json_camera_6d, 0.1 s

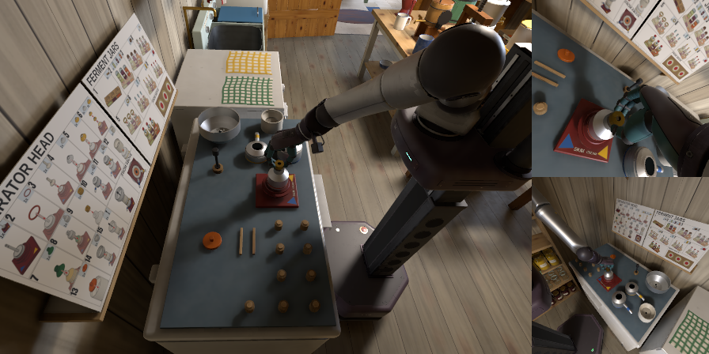R 43 -44 872, -7 63 78, -99 -13 2, 23, tips 15 26 124, 24 65 125, 6 64 125, -10 43 56, -22 41 51. Base. Camera 801, 4 -64 -77
{"arm": {"position": [0.043, -0.044, 0.872], "rotation": [-0.115, 0.767, -0.631, -0.991, -0.133, 0.019], "gripper": 0.023, "thumb": [0.015, 0.026, 0.124], "index": [0.024, 0.065, 0.125], "middle": [0.006, 0.064, 0.125], "ring": [-0.010, 0.043, 0.056], "little": [-0.022, 0.041, 0.051]}, "base": [0.000, 0.000, 0.000]}

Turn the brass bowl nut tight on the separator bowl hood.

{"arm": {"position": [0.045, -0.044, 0.871], "rotation": [-0.458, 0.670, -0.584, -0.886, -0.399, 0.237], "gripper": 0.008, "thumb": [0.017, 0.054, 0.115], "index": [0.022, 0.053, 0.121], "middle": [0.005, 0.052, 0.120], "ring": [-0.010, 0.043, 0.056], "little": [-0.021, 0.041, 0.051]}, "base": [0.000, 0.000, 0.000]}
